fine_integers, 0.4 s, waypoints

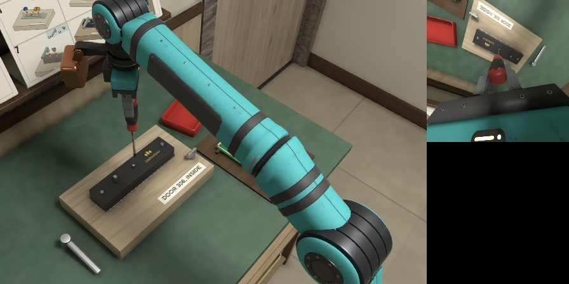R 824 8 298, -1 0 -100, -70 71 0, 31. Base. Camera 250 427 992, 41 -52 -75, -72 -69 8
82384,776,29824,11862,-29024,28,3120,0,0,0

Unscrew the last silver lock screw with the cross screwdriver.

81972,5862,29608,-1687,-31342,-30,2153,5,-4,1
